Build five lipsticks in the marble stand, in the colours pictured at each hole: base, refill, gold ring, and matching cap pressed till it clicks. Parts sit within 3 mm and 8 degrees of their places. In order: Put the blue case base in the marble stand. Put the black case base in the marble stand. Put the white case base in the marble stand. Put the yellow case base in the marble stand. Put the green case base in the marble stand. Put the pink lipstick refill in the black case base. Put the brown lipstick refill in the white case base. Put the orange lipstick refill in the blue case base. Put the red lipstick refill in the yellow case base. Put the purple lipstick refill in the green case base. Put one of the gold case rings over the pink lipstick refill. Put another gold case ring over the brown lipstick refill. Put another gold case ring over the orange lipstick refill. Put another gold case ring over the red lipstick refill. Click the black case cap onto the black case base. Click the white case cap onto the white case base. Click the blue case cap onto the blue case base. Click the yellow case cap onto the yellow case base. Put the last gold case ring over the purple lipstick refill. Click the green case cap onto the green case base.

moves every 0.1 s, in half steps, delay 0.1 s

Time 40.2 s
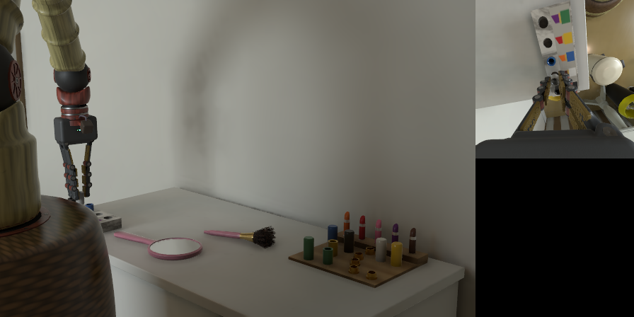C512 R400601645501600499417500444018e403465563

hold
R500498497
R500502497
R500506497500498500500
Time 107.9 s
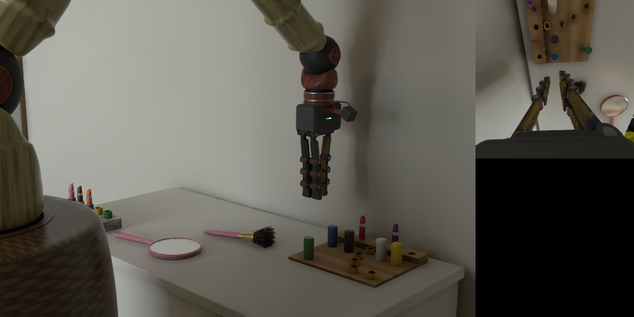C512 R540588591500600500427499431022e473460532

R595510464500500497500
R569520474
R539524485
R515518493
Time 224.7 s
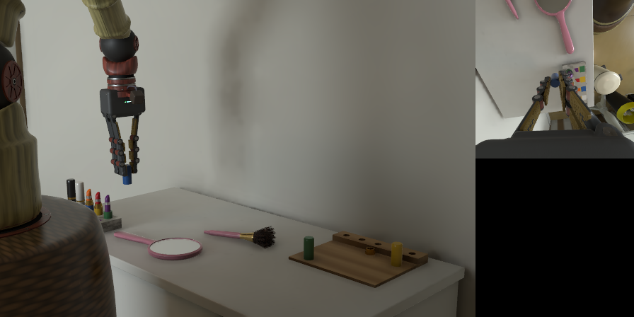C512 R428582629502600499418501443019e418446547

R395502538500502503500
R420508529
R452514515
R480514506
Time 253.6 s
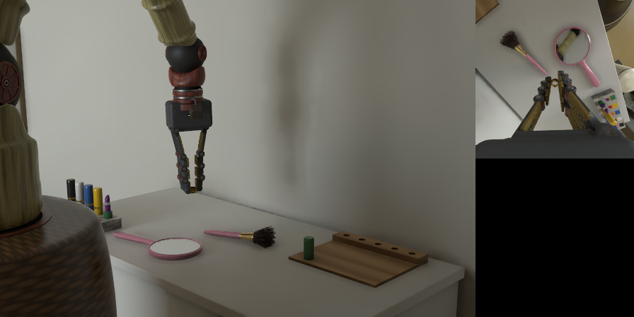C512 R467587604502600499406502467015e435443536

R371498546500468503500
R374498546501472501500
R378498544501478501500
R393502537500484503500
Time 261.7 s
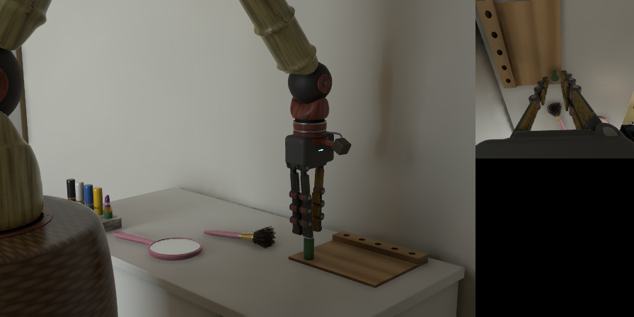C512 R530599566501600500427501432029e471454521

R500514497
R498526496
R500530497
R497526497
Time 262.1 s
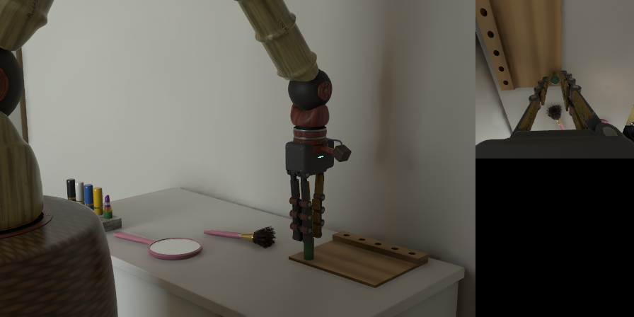C512 R530603565501600500427501432029e472456522

R499514499
hold
R499500499
hold
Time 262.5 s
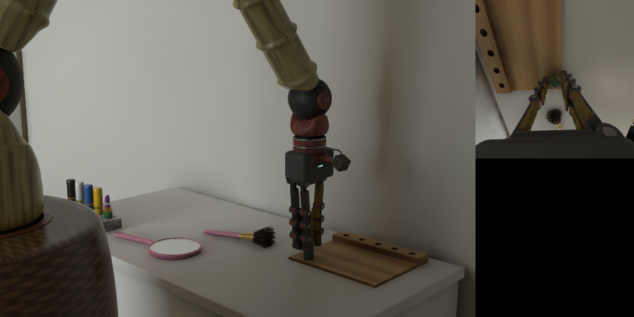C512 R530606566501600500427501432029e474458523

hold
R500496497500500500472
hold
hold
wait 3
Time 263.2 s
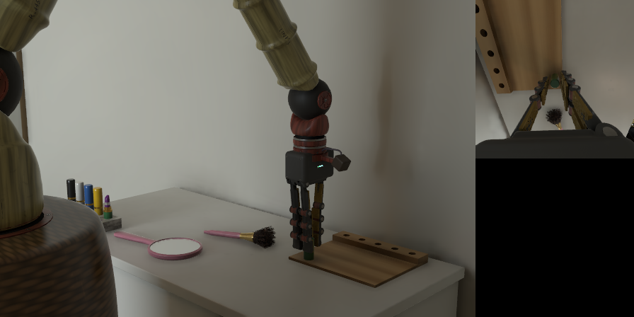C512 R530606565501600500427501432024e474458523

hold
hold
R499496499
R499486499
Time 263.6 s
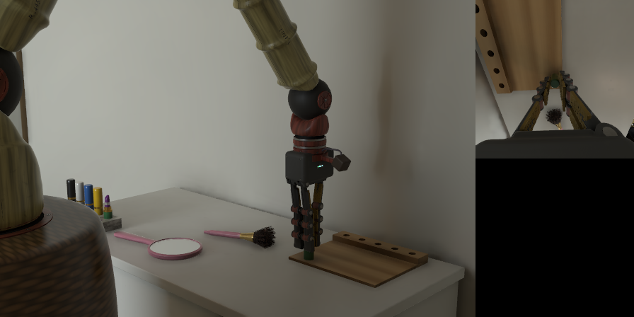C512 R530606565501600500427501432019e474458523

R496470499
R490442502
R483420506
R465408516500498500500
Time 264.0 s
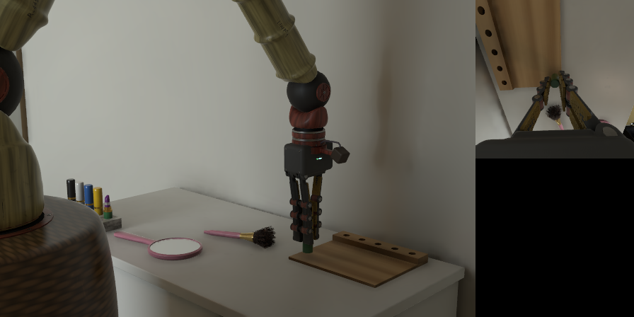C512 R529601566501600500427501432019e471454521

R443416528
R418436543499498501500
R401460552499496501500
R390482558
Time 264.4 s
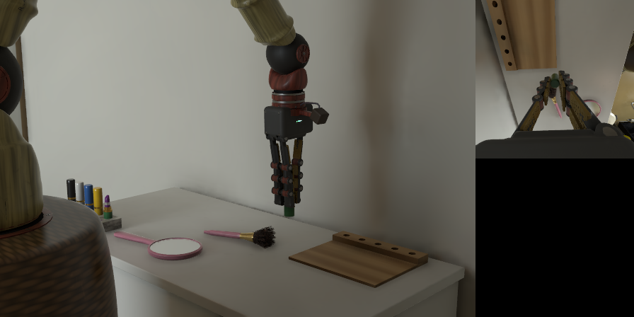C512 R518584572502600500428501431019e460443520

R386492560501496501500
R384496558501494501500
R383498557500494503500
R384498558502494504500
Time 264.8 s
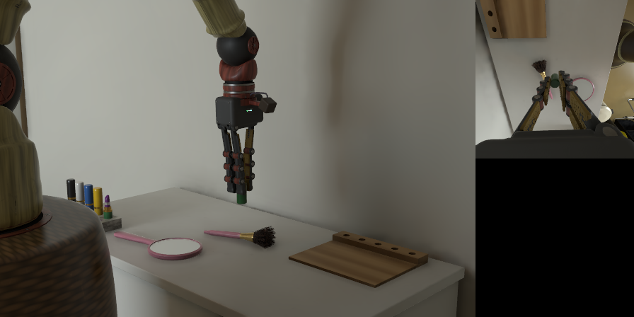C512 R497582583502600499430501429019e447439525

R384500558503494503500
R384498558501494501500
R384498558501494501500
R384496561501494501500
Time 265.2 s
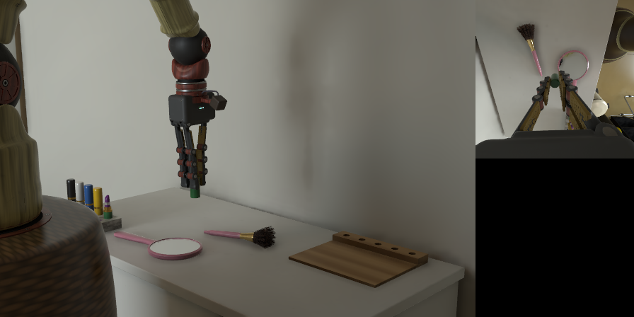C512 R470582597502600499433501425019e435438530

R383498560500494503500
R384498558500494503500
R385500557
R391496557503496503500
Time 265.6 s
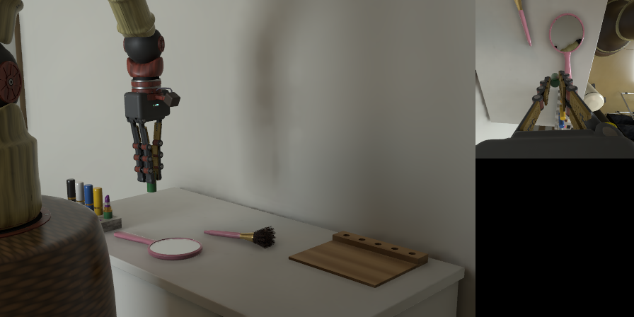C512 R445582609502600499437500422019e424440537

R398498552503496503500
R420506540
R445516525
R472518512
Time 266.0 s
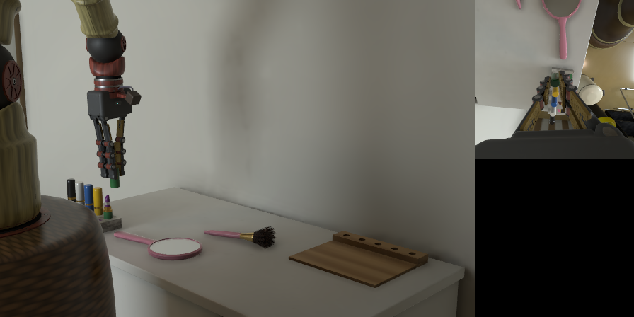C512 R424583620502600500439501421019e414443543

R492512503
R499504499
R500498497
hold
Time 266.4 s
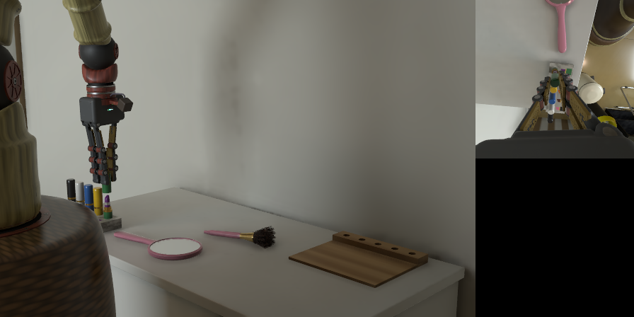C512 R421586622501600500439501421019e413445545

hold
R500502497
R500508497
R500514497
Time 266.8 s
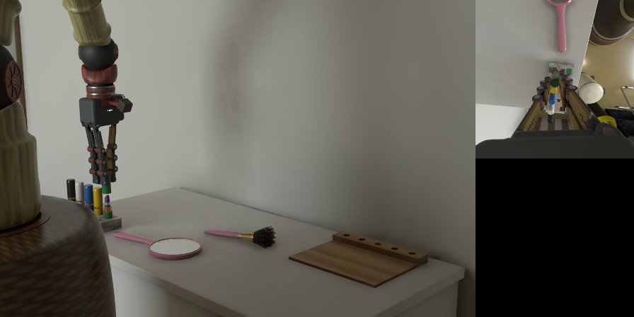C512 R420587622501600500439501421019e413445545

R500520500
R500524497
R500524497
R500516497500504500500
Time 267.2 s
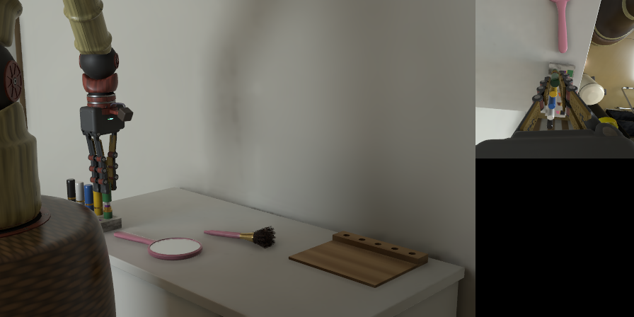C512 R420592622501600500439500421019e413448548

R500508497500510500500
R500506497500520500500
R500506497500532500500
R500504497500536500500
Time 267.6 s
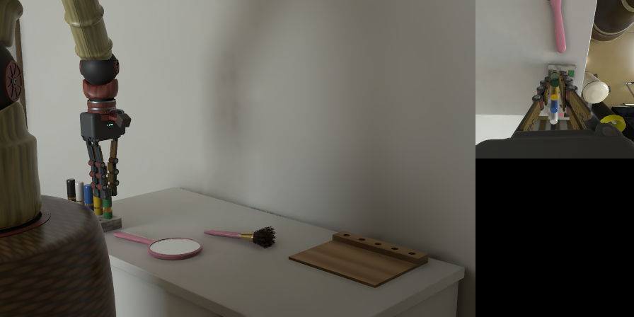C512 R421595622501600499430500428019e413450549

R500504497501534499500
R501508496501522499500
R500512494
R498518493
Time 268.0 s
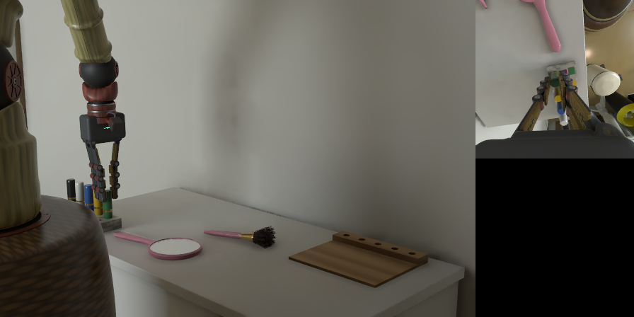C512 R421596623502600500417501444019e413451550

R498522490
hold
hold
R500512494499500501500
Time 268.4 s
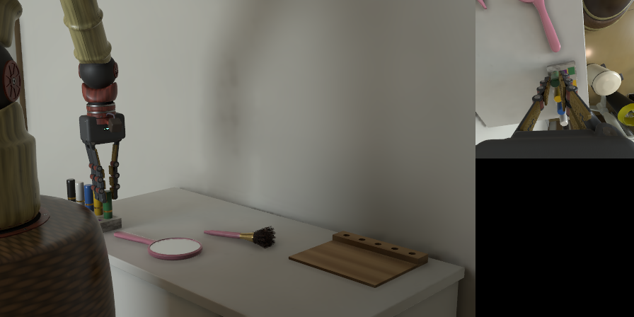C512 R421596622502600500417502444019e413451550

R498504496
R498502496
hold
R500502494
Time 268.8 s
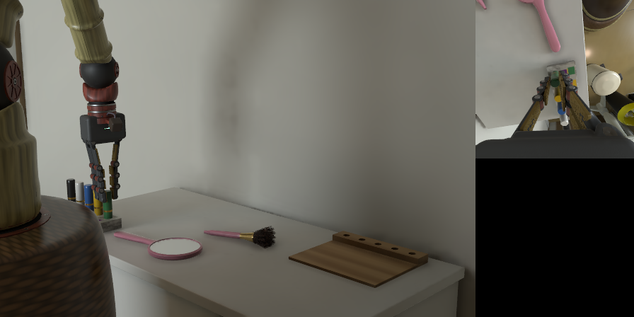C512 R421596623501600499417501444019e413451550

hold
R500496497500500500500
hold
hold
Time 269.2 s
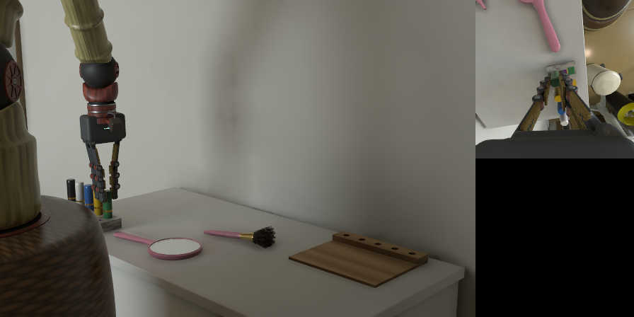C512 R421596623501600499417501445019e413451550

hold
R500496497500500500511
hold
hold
hold
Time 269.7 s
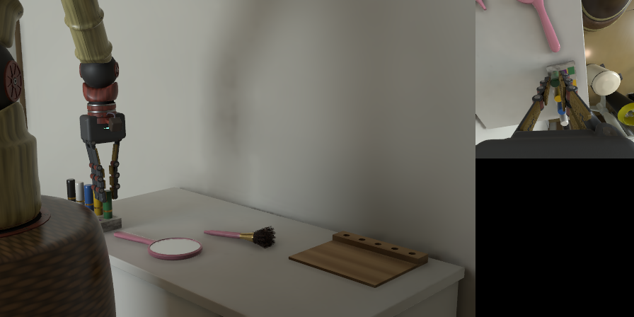C512 R421596623501600499417501445019e413451550

hold
hold
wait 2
R498488496501498501540
R500474494501498501540
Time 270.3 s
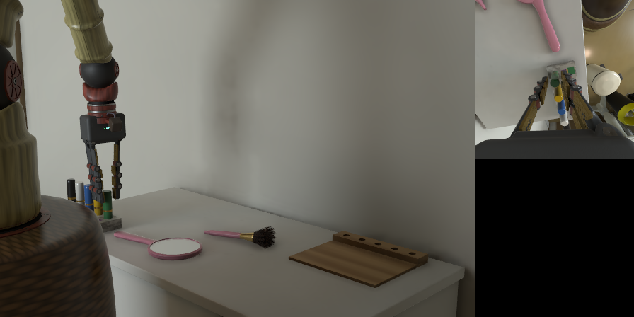C512 R421596623501600499417501445030e413451550

R500448494500500500540
R500426492500500500540
R498412487500500500540
R497412477500500500540
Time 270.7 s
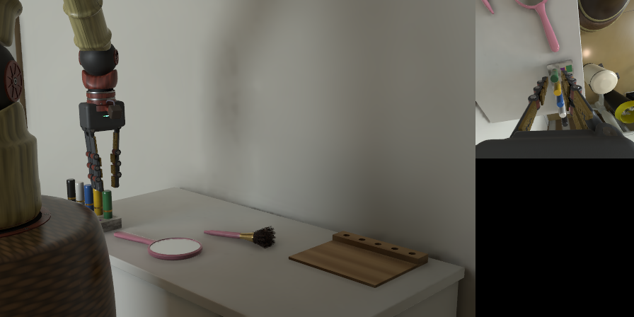C512 R420589622501600499417500444030e413445545

R496428469500500500540
R496444469500500500540
R497464475499500499535
R498478484
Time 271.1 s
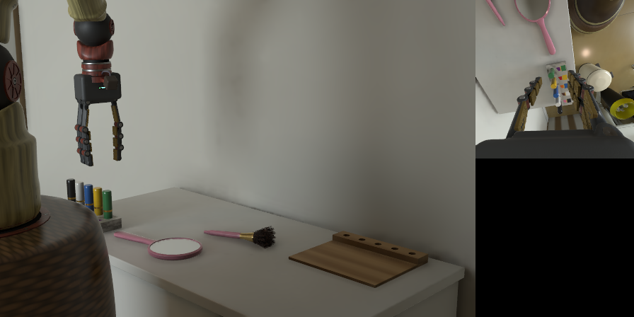C512 R420572617501600500417501444064e412436535

R500492492499500501500
hold
R500496497
hold
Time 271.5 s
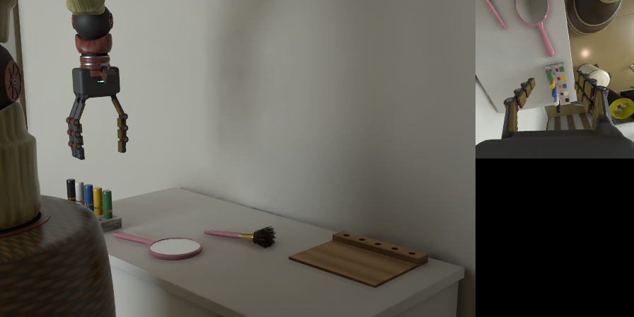C512 R420570615501600500417501444091e412434533

hold
hold
hold
hold
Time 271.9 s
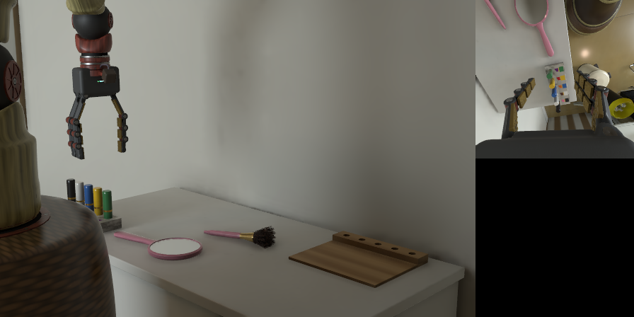C512 R420570615501600500417500444090e412434533

hold
hold
hold
hold
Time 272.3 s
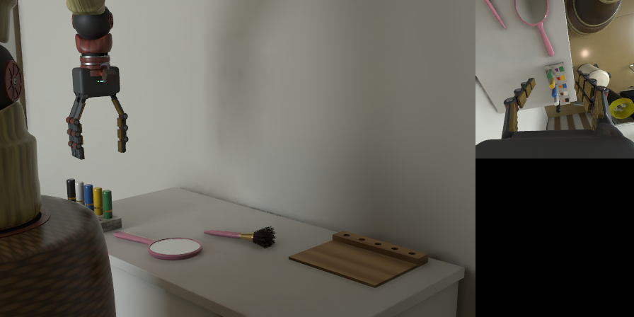C512 R420570615501600500417500444091e412434533

hold
hold
hold
hold
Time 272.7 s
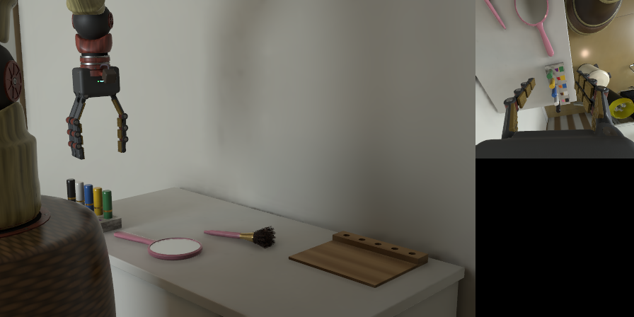C512 R420570615501600500417500444091e412434533

done
